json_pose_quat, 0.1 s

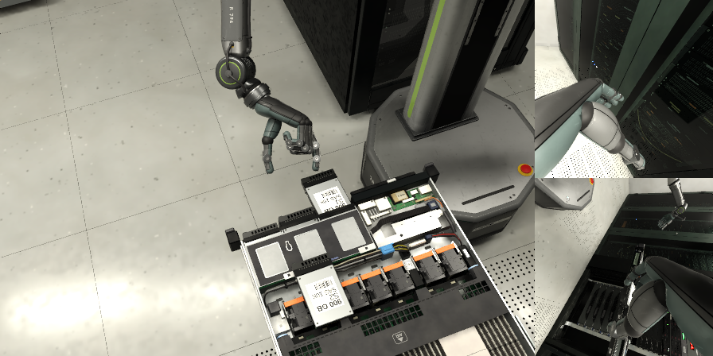R 186 -649 746, 79 -23 -57, 28 96 0, 58, tips 18 4 148, 18 108 149, 7 52 88, -12 48 78, -26 46 71. L 646 314 882, 69 -41 -60, -42 -90 14, 114, tips 18 13 147, 25 -124 148, 5 -124 149, -15 -125 145, -33 -123 122. Camera 781 -861 1741, -50 13 -86, 32 94 -5
{"right": {"position": [0.186, -0.649, 0.746], "rotation": [0.457, 0.127, 0.878, -0.068], "gripper": 0.058, "thumb": [0.018, 0.004, 0.148], "index": [0.018, 0.108, 0.149], "middle": [0.007, 0.052, 0.088], "ring": [-0.012, 0.048, 0.078], "little": [-0.026, 0.046, 0.071]}, "left": {"position": [0.646, 0.314, 0.882], "rotation": [0.157, 0.878, -0.164, 0.422], "gripper": 0.114, "thumb": [0.018, 0.013, 0.147], "index": [0.025, -0.124, 0.148], "middle": [0.005, -0.124, 0.149], "ring": [-0.015, -0.125, 0.145], "little": [-0.033, -0.123, 0.122]}}

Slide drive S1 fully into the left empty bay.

{"right": {"position": [0.200, -0.657, 0.746], "rotation": [0.457, 0.154, 0.872, -0.080], "index": [0.018, 0.107, 0.149], "little": [-0.025, 0.046, 0.071]}, "left": {"rotation": [0.157, 0.878, -0.163, 0.422]}}
